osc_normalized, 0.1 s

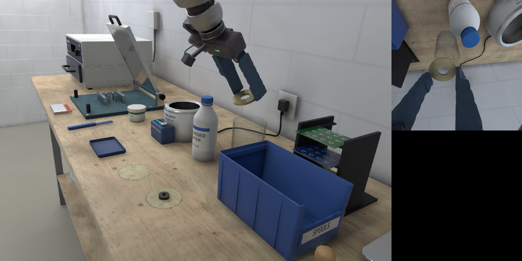R 874 129 215, 58 8 -81, -12 99 1, 70. Camera 321 -526 416, 50 79 -37, 85 -52 4

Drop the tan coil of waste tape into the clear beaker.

[0.059, 0.021, -0.084, 0.000, 0.000, 0.000, -0.03]
